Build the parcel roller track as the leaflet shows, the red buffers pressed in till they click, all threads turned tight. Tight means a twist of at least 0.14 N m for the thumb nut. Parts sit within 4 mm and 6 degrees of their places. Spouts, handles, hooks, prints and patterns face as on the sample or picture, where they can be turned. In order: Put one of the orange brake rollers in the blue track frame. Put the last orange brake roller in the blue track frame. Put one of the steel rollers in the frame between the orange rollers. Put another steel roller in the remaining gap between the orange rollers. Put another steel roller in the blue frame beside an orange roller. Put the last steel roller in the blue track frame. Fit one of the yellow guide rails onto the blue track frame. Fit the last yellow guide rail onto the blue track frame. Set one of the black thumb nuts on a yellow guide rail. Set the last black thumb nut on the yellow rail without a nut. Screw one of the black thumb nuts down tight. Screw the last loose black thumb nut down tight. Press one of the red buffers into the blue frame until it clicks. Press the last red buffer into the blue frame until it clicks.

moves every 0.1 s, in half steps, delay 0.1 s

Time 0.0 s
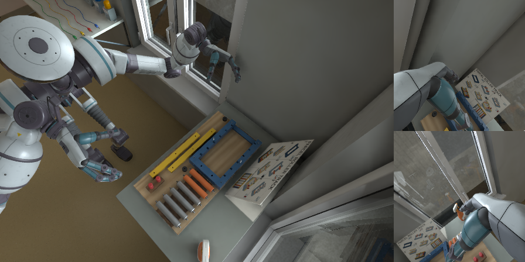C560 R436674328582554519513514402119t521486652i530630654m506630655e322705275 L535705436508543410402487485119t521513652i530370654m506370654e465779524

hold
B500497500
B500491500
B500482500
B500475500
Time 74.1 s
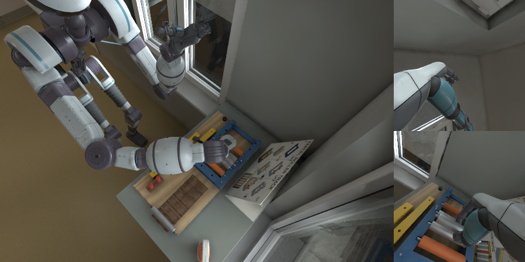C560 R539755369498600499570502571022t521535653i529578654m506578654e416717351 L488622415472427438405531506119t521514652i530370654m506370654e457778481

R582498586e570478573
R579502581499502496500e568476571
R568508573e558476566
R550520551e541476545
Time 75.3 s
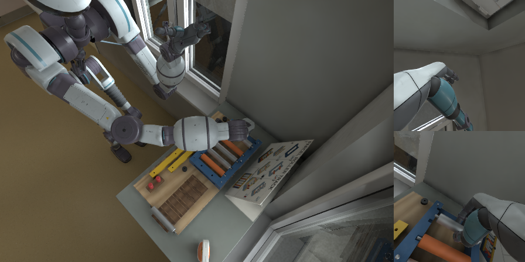C560 R561762392500600500571500571022t521535653i529577654m506578654e433709368 L488622415472427438405531506119t521514652i530370654m506370654e457778481

hold
R491506498502498501500
R485514498
R485522498
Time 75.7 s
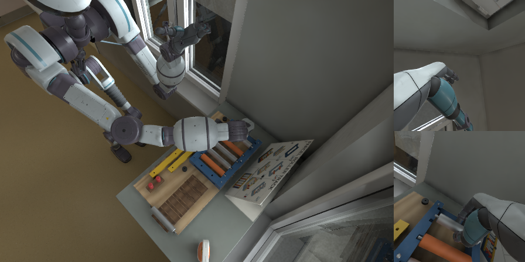C560 R560763392499600501570500571022t521535653i529577654m506578654e433710368 L488622415472427438405531506119t521514652i530370654m506370654e457778481

R491522498500498500500
R496522501e500506502
R500518500e500498500
R500510500e502496500
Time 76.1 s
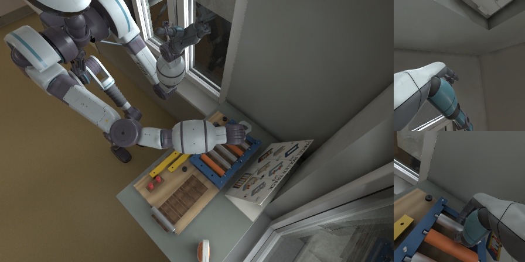C560 R559768392499600501570500572022t521535653i529577654m506578654e432713367 L488622415472427438405531506119t521514652i530370654m506370654e457778481

R500502500e500496500
Re500498500
hold
hold
Rt500510497i500494498m500497499
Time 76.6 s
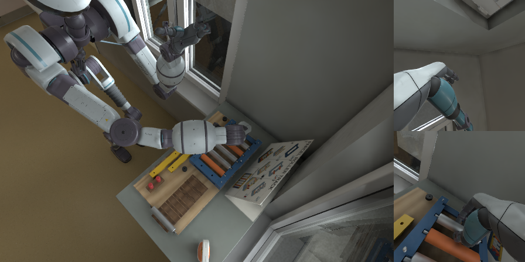C560 R559769392499600501570500572022t521535653i529577654m506578654e432712367 L488622415472427438405531506119t521514652i530370654m506370654e457778481

Rt500501500i500499500m500499500
R500496498t500499500i500501500m500501500
R500494498
R500486500i500501500m500501500
R498474499
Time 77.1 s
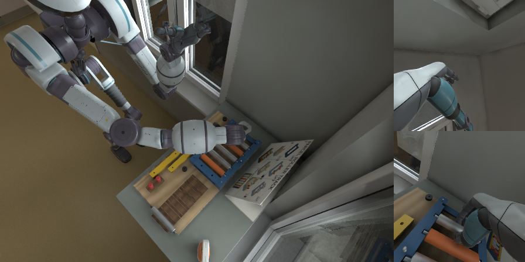C560 R559767391499600501570500572025t521533653i530579655m506579655e432712367 L488622415472427438405531506119t521514652i530370654m506370654e457778481

R492454492
R478442477498500499500t500501500i500501500m500501500
R453456452495500495500
R428482430494500491500i500501500e418514407
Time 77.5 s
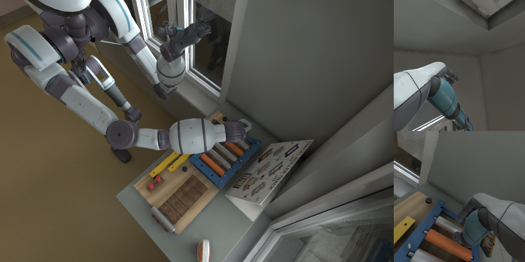C560 R554757387501600498570500572025t521534653i530580655m506580655e426710359 L488622416472427438405531506119t521514652i530370654m506370654e457778482

R414500415494500491500e403522403
R413502413494500491500e401520412
R414502415492500494500e404518424
R414502417492500494500e401514430
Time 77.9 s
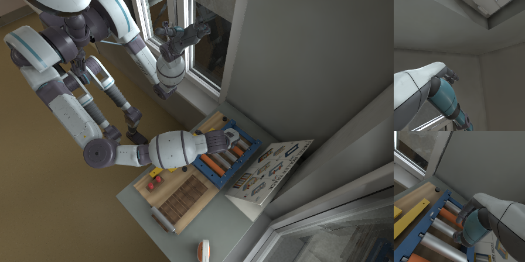C560 R540757372507600493570500572026t521534653i530580655m506580655e411713344 L488622415472427437405531506119t521514652i530370654m506370654e457778482

R414502415492500492500e401512437
R413502413492500492500e401508443
R413500413492500492500e400506449
R414502417492500494500e402504455
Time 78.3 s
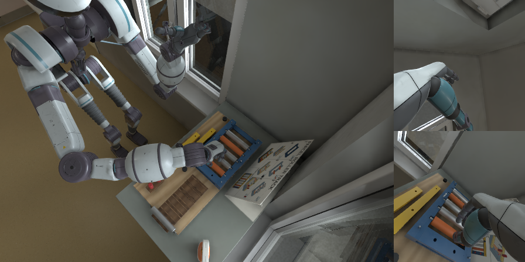C560 R522758354513598487570500571026t521534653i530580655m506580655e391715331 L488622415472427438405531506119t521514652i530370654m506370654e458778482

R416500416492500494500e403502459
R416502416492500492500e402502463
R416500414492500492500e399500468
R414500415492500492500e400496474
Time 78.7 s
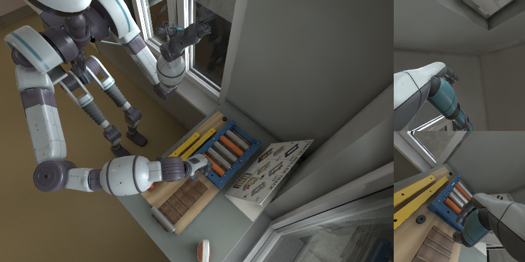C560 R504758334520596480570500571026t521535653i530580655m506580655e365716321 L488622415472427438405531506119t521514652i530370654m506370654e458778481

R414502415492500492500e399494478
R414502415492500492500
R416502416492500492500
R416500414492500492500
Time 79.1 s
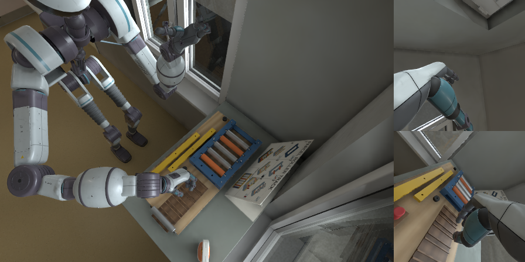C560 R489758319526594475570500571026t521535653i530580655m506580655e350715318 L488622415472427438405531506119t521514652i530370654m506370654e457778481

R416500414492500492500
R416502416490500492500e412484496
R423506425492500494500e423482497
R434508436492500494500
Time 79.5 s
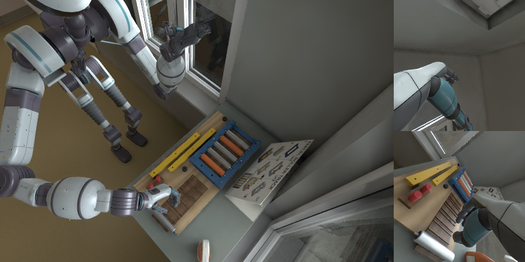C560 R472758302531590470570500571026t521535653i530580655m506580655e331714316 L488622415472427438405531506119t521514652i530370654m506370654e457778481

R456518456
R475522474
R491526490
R499518496
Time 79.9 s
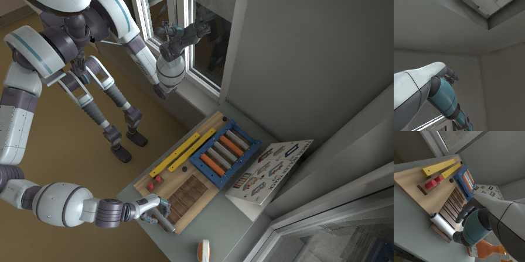C560 R464762293533589468570500572026t521534653i530580655m506580655e321713317 L488622415472427438405531506119t521514652i530370654m506370654e458778481

R500510500
hold
hold
hold
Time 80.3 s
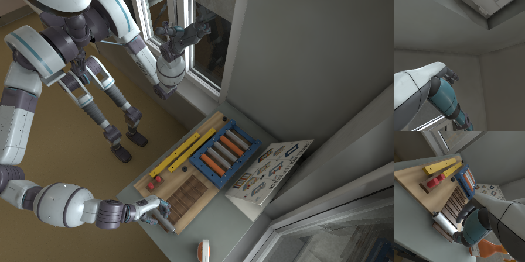C560 R464763293533589468570500572026t521535653i530580655m506580655e321714317 L488622415472427438405531506119t521514652i530370654m506370654e457778481

hold
R506514500500500498500
R510528499
R510542499
R506542499
